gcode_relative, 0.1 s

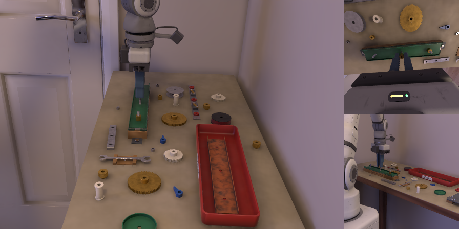R 534 144 61, 0 0 -100, -25 -97 0, 12. Base. Camera 367 -687 444, 26 85 -47, 96 -27 5

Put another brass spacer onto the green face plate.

G91 G1 X-0.1 Y-0.2 Z-2.8 A0.0 B0.0 C0.0 S0.0
